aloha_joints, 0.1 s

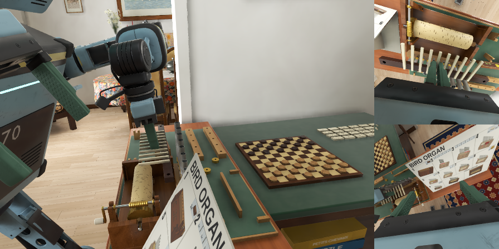R joints 130 74 -65 134 -83 95 -118, 402 -294 365, 49 11 -87, 3 -99 -11, 110. L joints 129 15 -97 108 -86 86 -75, 431 12 203, 14 4 -99, -23 97 0, 5. Torso joints 414. Base. Camera 561 -511 453, -8 93 -36, 100 7 -5
[2.259, 0.266, -1.686, 1.889, -1.504, 1.493, -1.302, 0.05, 2.277, 1.284, -1.140, 2.344, -1.445, 1.658, -2.052, 1.00, 0.414, 0.000, 0.000, 0.000]

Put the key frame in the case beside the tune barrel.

[2.212, 0.260, -1.751, 1.923, -1.576, 1.431, -1.257, 0.00, 2.283, 1.282, -1.136, 2.342, -1.440, 1.663, -2.052, 1.00, 0.412, 0.000, 0.000, 0.000]
